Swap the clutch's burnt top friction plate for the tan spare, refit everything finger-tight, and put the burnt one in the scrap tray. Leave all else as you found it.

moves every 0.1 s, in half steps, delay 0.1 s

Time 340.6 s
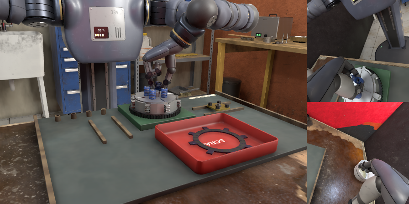C519 R416496376500600500501500400096t515488623i521606624m504606625r487607622l472604602e348487420 L506549422498600500595502468006t515468624i516439626m507455563r490457556l478458551e577503473

Lt500504500i499497500
Lt500505500i499496500
Li499494499m500501505r500502504l500501501
Li500496500m500501504r500501503l501502505
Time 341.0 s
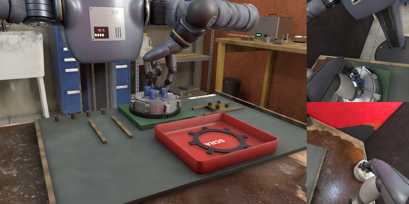C519 R417496376500600500501500400096t515488623i521606624m504606625r487607622l472604602e348487420 L506549422498600500595502468011t515472624i515436626m507455563r490457556l478458551e577503473

Lm500501508r500502507l500501504
Lm500500504r500500504l500501503
L500496500m499499504r500500504l500500502
L500474500m499500502r500500502
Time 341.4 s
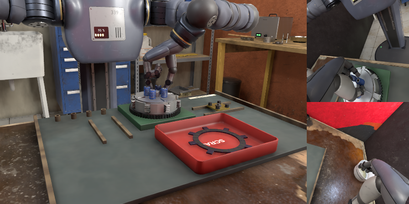C519 R417496376500600500501500400096t515488623i521606624m504606625r487607622l472604602e348487420 L506549422498600500595502468015t515474624i515432626m507456570r490459562l478460556e577503473

L498456501m500500502r500500502l500500502
L498468501m500500502r500500502
L500490500m500500502r500500502l500500502
Lm500500502r500501501
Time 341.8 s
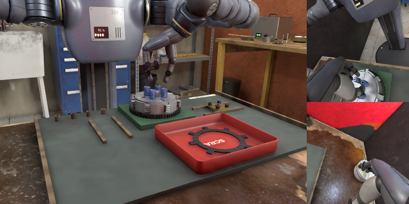C519 R416496376500600500501500400096t515488623i521606624m504606625r487607622l472604602e348487420 L506542422498600499595502468015t514474624i515432626m506456572r490459565l478460558e577501473

Lr500501501l501500501
Lm500500501
Lt500504501i500495501m500500505
Lt500515503i500482502m499499520
Lt500528501i503472500m497471544
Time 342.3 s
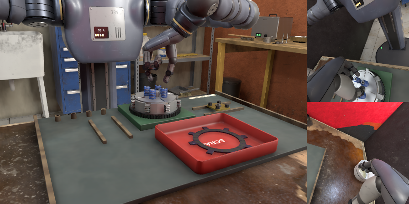C519 R417496376500600500501500400096t515488623i521606624m504606625r487607622l472604602e348487420 L506542422498600500595502468018t514476625i515429626m506457576r490460566l479460559e577501473

Lt501532498i506470498m498449546l500501501
Lt501524496i505480497m500442530
Li506489497m502463508
Lm502481500
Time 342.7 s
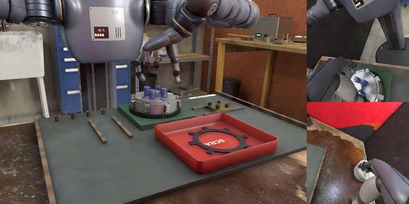C519 R417496376500600500501500400096t515488623i521606624m504606625r487607622l472604602e348487420 L506542422498600500595502468093t515509624i520397625m504405626r490460566l479461560e577501473

hold
Lt500501500
hold
hold
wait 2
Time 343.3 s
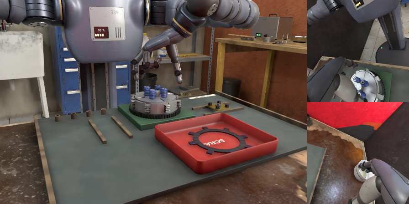C519 R417496376500600500501500400096t515488623i521606624m504606625r487607622l472604602e348487420 L506542422498600500595502468096t515512623i523398626m506394625r490460566l479461560e577501473

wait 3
L511476502500494500500t500490502i500502500m500505500e508482510
Re499498503 L527460505500486500500t500483502i500509500m500512500e517474523
L550482509500474500500e531488548
L573518513502464499500t500490500m500512500e542508570
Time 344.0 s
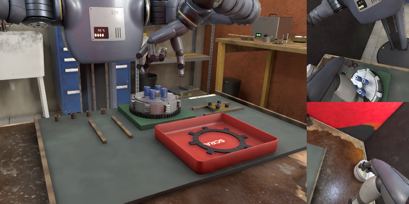C519 R416496376500600500501500400096t515488623i521606624m504606625r487607622l472604602e348487420 L510538423498600499597502476082t515501625i523405627m506402625r490460566l479461560e579498476

L586536512500458500500t500499499i501506499m500505500e542514582
L587542514500456500500t500498500i501502500m500505500e536516585
L584540513500458500500t500499500i500503500m500504500e531512580
L584540513500458500500t500496500i500499500m500501500
